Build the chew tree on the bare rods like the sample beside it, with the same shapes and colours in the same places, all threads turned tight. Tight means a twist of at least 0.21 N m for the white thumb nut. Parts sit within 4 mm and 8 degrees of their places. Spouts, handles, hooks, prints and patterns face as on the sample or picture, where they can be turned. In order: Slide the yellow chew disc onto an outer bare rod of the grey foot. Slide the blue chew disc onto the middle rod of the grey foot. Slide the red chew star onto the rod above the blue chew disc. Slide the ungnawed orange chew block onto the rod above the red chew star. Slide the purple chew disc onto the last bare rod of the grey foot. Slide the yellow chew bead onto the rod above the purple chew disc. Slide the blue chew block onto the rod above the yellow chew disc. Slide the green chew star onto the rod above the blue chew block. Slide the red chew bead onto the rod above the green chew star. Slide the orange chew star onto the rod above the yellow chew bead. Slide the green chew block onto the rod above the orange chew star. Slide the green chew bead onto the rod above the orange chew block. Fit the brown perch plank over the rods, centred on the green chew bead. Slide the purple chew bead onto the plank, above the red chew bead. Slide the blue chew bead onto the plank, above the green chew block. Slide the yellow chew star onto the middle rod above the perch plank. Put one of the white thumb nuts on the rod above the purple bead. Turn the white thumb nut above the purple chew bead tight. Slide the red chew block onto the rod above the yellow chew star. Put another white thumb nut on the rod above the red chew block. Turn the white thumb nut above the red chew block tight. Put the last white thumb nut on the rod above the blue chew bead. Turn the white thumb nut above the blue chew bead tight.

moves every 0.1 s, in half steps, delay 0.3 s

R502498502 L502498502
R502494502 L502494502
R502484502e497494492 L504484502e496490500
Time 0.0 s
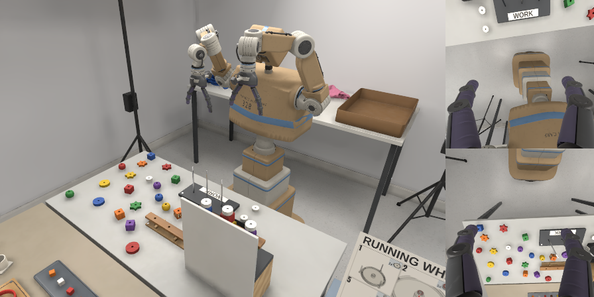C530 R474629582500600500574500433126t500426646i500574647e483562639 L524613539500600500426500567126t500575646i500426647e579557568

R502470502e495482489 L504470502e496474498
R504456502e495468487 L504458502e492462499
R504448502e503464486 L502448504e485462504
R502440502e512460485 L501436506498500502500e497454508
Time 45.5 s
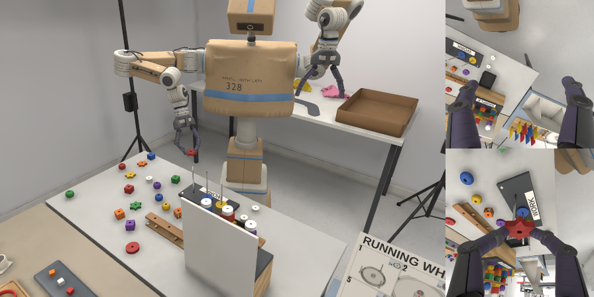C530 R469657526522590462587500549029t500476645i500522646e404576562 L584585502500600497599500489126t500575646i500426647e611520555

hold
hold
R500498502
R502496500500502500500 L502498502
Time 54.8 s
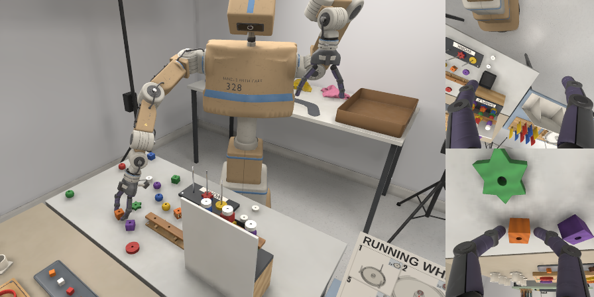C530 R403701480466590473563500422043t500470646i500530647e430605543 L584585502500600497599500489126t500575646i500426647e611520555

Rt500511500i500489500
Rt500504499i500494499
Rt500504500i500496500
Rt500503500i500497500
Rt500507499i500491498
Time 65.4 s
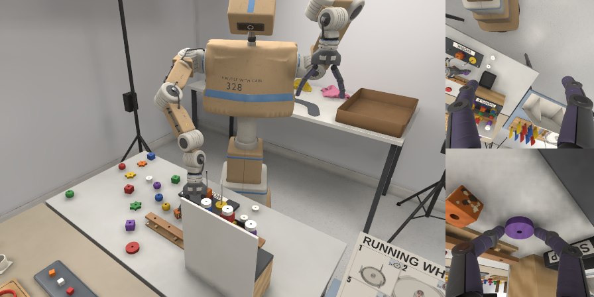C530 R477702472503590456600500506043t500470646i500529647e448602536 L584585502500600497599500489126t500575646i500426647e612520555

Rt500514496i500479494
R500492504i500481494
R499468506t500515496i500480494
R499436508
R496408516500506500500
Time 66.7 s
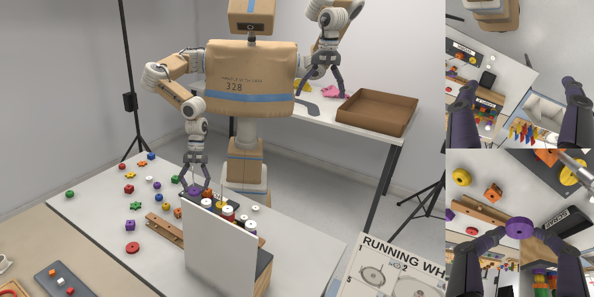C530 R476671484496590456599499489039t500471646i500527646e437581537 L584585502500600497599500489126t500575646i500426647e612520555

R486478607502520502500e540434504
R487506583502514500500e528474499
R488526553
R493524525
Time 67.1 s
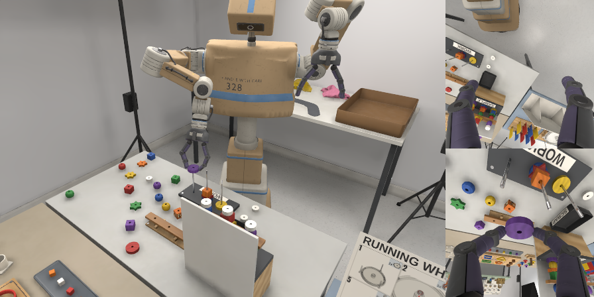C530 R474659503487590457595499469039t500471646i500527646e440567538 L584585502500600498599500489126t500575646i500426647e612520555

R497510510
R498500504502502502500
hold
hold
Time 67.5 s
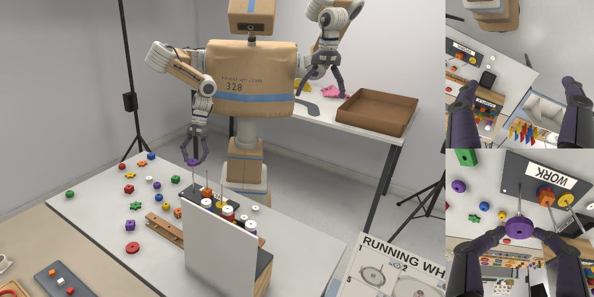C530 R472662515485590459593499464039t500471646i500527646e444565537 L584585502500600498599500489126t500575646i500426647e611521555

hold
hold
R502498502
hold
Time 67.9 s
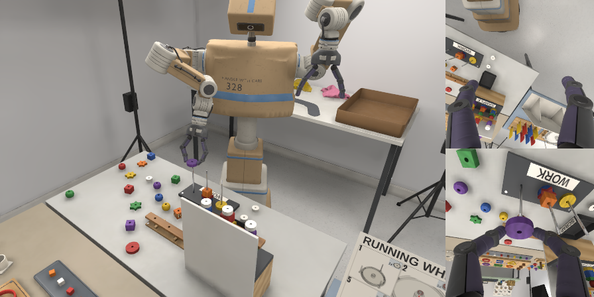C530 R472662515484590460593500463039t500471646i500527646e444565537 L584585502500600497599500489126t500575646i500426647e612520555

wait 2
R502514502
R502530502
R500552502
R500568502
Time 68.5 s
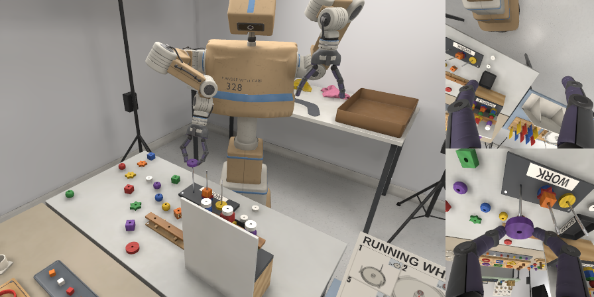C530 R472662515483590460593500463039t500471646i500527646e445565537 L584585502500600497599500489126t500575646i500426647e611520555

R500588502
R500600502
R500602504498498498500e485602504
R500594504e472604515
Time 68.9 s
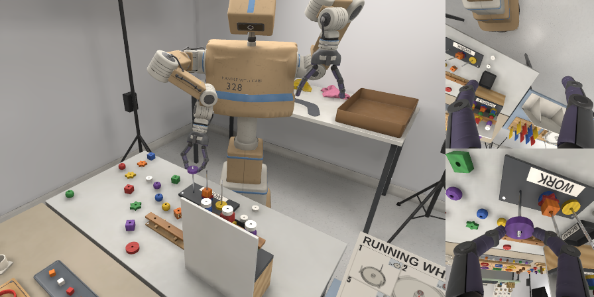C530 R472673515483590460593501463039t500471646i500527646e446574535 L584585502500600497599500489126t500575646i500426647e612520555

R500566504e478576516
R500538504e491546513
R500514502e497516506
R500502502500500500500e498504502
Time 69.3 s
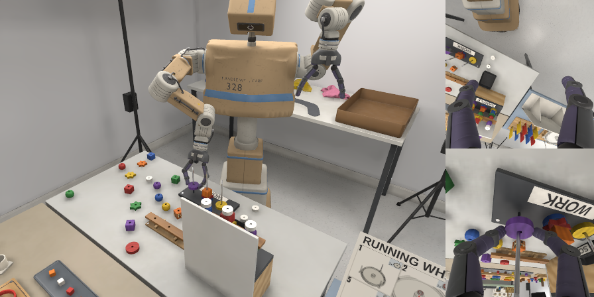C530 R472695515484590460593500463039t500471646i500527646e443597536 L584585502500600497599500489126t500575646i500426647e612520555

hold
hold
Rt500511497i500485496
R500496502t500504499i500495499
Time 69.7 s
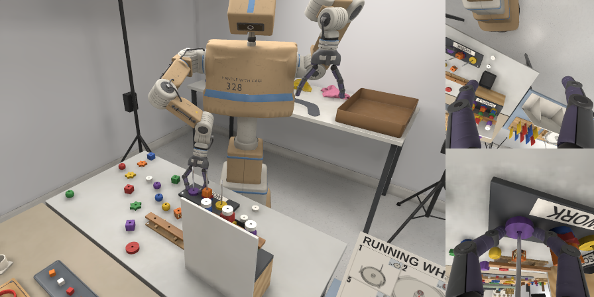C530 R472699515484590459593500463039t500471646i500527646e443599537 L584585502500600497599500489126t500575646i500426647e612520555

R500494502t500499500i500501500
R500490502t500497500i500503500
R500482502t500495500i500504500
R500472502t500492500i500508500
R498456500t500494500
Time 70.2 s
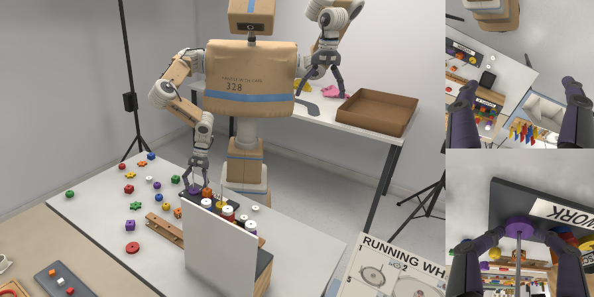C530 R472698515484590459593500463043t500469646i500529646e443599537 L584585502500600497599500489126t500575646i500426647e612520555

R494442495t500497500
R480430482500498500500
R461428468500496500500
R445446454500494500500e433446523
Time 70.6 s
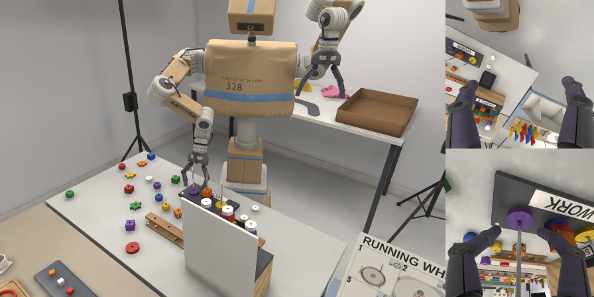C530 R471690515484590459593500464057t500462646i500536646e441594536 L584585502500600497599500489126t500575646i500426647e612520555

R432466442500494500500
R426492438500494500500
R426514438500492500500
R437538447
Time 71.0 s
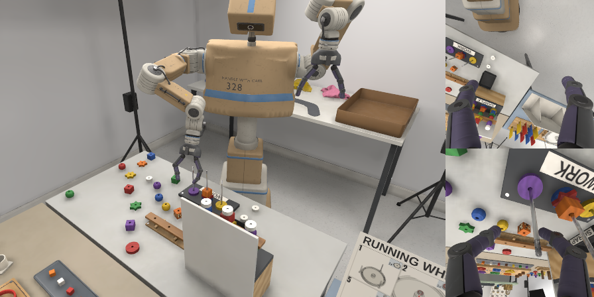C530 R463680507486590459594500466058t500463646i500537646e433585539 L584585502500600497599500489126t500575646i500426647e612520555

R448552456498496500500
R467556472498496500500e489548511
R483548488e497548508
R496530500
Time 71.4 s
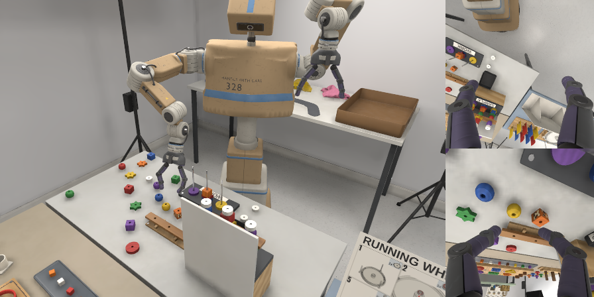C530 R449685495487590459595500470058t500463646i500537646e421585545 L584585502500600497599500489126t500575646i500426647e612520555

hold
R502498502
hold
R502500502t500505500i500495500
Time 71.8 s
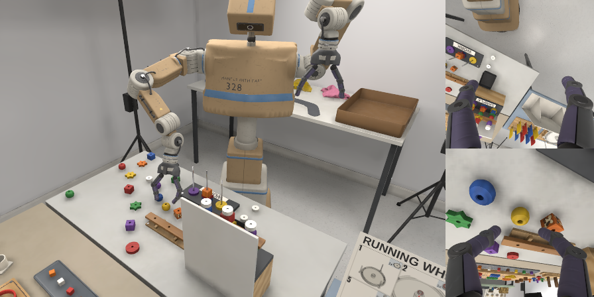C530 R446693492488590458596499472058t500463646i500537646e420593547 L584585502500600497599500489126t500575646i500426647e612520555

R502510502
R502520502
R502528502t500503500i500495500
R500528502500500502500t500500501i500500501
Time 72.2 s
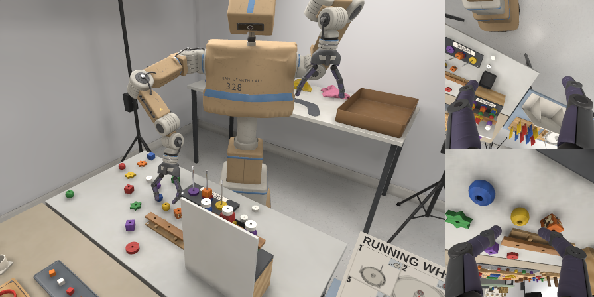C530 R446693492488590458596499472054t500465646i500535646e420594547 L584585502500600497599500489126t500575646i500426647e612520555

R500524502t500506499i500492499
R502518502t500500501i500501500
R502510502t500499500i500501500
hold
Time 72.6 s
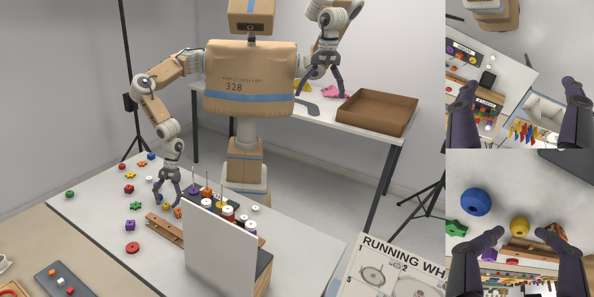C530 R446700492487590458596500472045t500469646i500531647e422598546 L584585502500600497599500489126t500575646i500426647e612520555

hold
hold
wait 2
R502496502
R502494502
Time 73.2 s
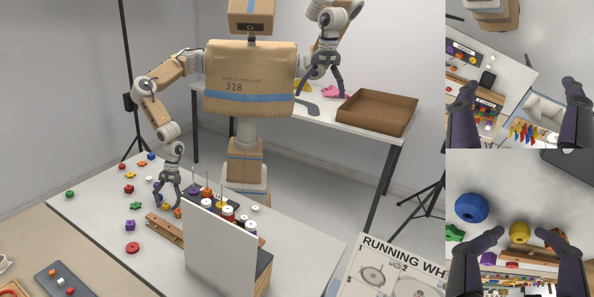C530 R446702492487590458596500472047t500468646i500531647e422599546 L584585502500600497599500489126t500575646i500426647e612520555

hold
R502496502
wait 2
Rt500511500i500489500
Rt500503499i500495499
Rt500504500i500496500
Rt500505500i500495500
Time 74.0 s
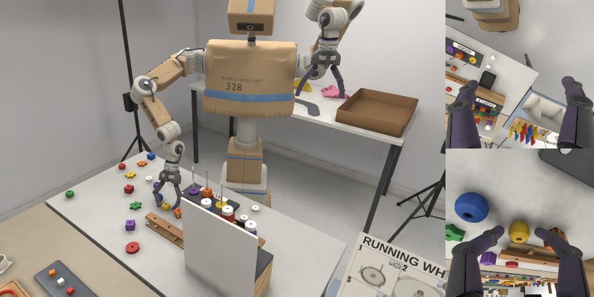C530 R446702492487590458596500472046t500468646i500531647e422599546 L584585502500600497599500489126t500575646i500426647e612520555

Rt500504500i500496500
Rt500505500i500496500
Rt500503499i500495499
Rt500506498i500490497
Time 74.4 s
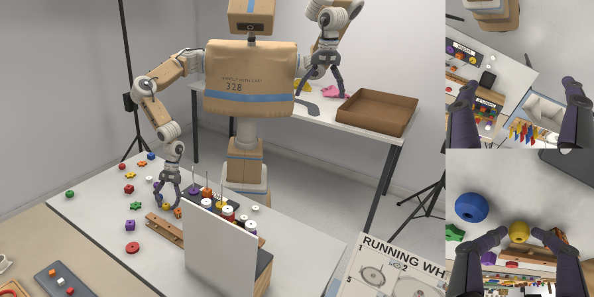C530 R446702492487590458596500472034t500474646i500525646e422599546 L584585502500600497599500489126t500575646i500426647e612520555

Rt500509497i500485495
Ri500486495
R502482502t500510497i500485495
R502458504
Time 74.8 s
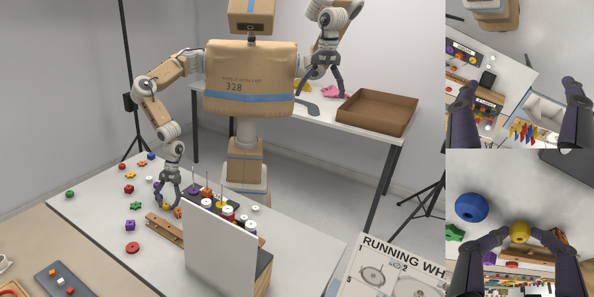C530 R446702492487590458596500472028t500477646i500522646e422599546 L584585502500600497599500489126t500575646i500426647e612520555

R505430507e488454499
R511410511500502500500e488444499
R518398516500504500500e494438497
R527398525500504500500e500440496
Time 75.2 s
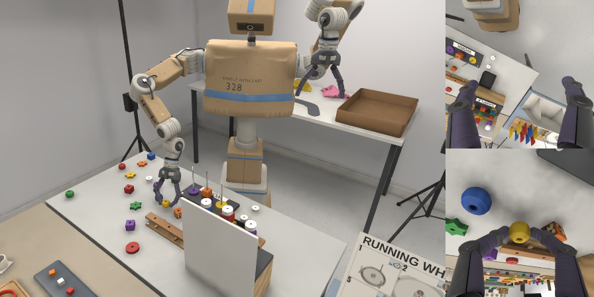C530 R446697492487590458596500472028t500477646i500522646e421597547 L584585502500600497599500489126t500575646i500426647e612520555

R537402534500506500500e511442489
R546412543502508500500e526446485
R555418548502508500500e541444478
R559424553502506500500e561428474
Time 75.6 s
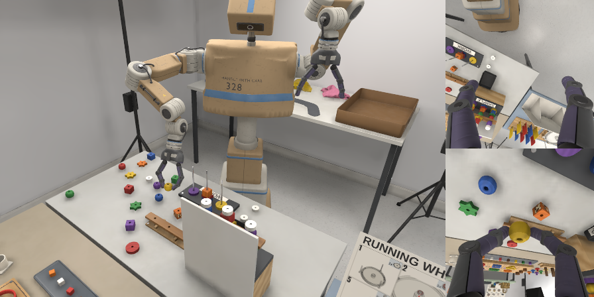C530 R451675497487590458595499469028t500477646i500522646e419582546 L584585502500600497599500489126t500575646i500426647e612521555

R562438557500506502500e577416474
R568458562e595420474
R562488557502504500500e595450476
R544516541
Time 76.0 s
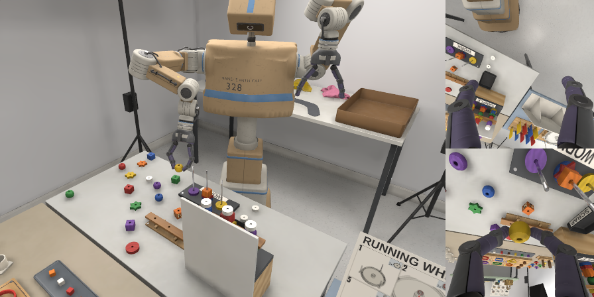C530 R461661505485590458594499466028t500477646i500522646e426572543 L584585502500600497599500489126t500575646i500426647e611521555

R523526525502502500500
hold
R502502504
hold
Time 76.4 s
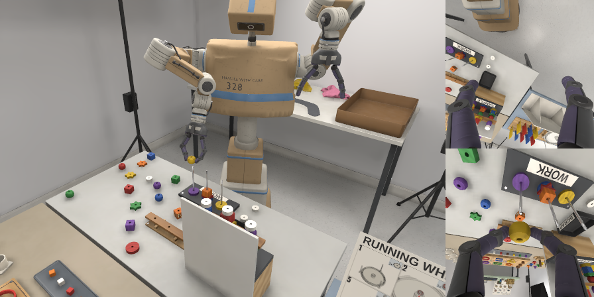C530 R472661515484590459593500463028t500477646i500522646e444563538 L585585502500600497599500489126t500575646i500426647e612520554

hold
hold
R500512502
R498528502
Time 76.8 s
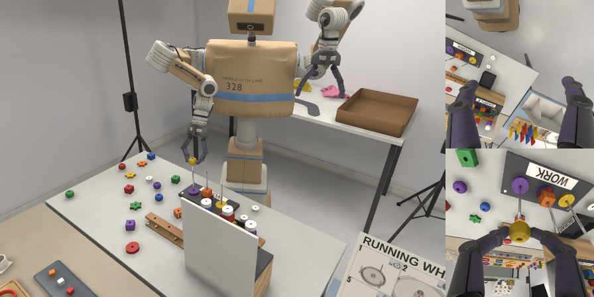C530 R472662515484590459593500463028t500477646i500522646e445564537 L584585502500600497599500489126t500575646i500426647e612520554

R498546502
R500560502
R500580504
R500592502
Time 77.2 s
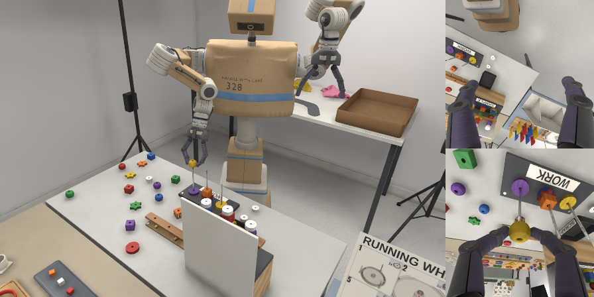C530 R472666515484590459593500463028t500477646i500522646e445566537 L584585502500600497599500489126t500575646i500426647e612520554

R500594502e494590497
R500586504e485592506
R500560504e479572510
R500534504e483548510
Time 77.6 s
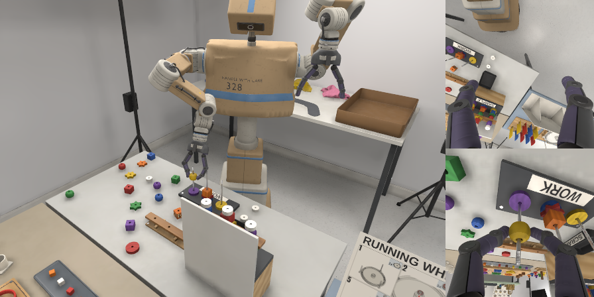C530 R472686515484590459593500463028t500477646i500522646e446585534 L584585502500600497599500489126t500575646i500426647e612520554

R500514502
hold
hold
hold
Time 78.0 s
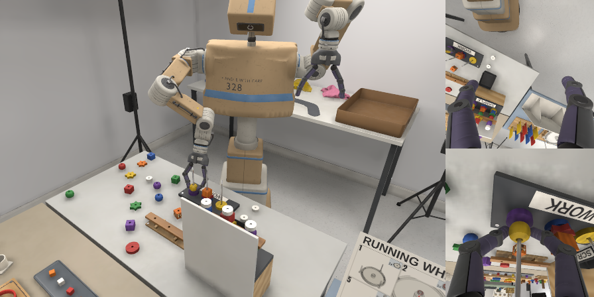C530 R472695515484590459593500463028t500477646i500522646e444595536 L584585502500600497599500489126t500575646i500426647e612521555

Rt500505498i500493498
R500494502t500501500i500499500
Rt500498500i500502500
R500490502t500496500i500504500
R500482504t500492500i500508500
R500472502
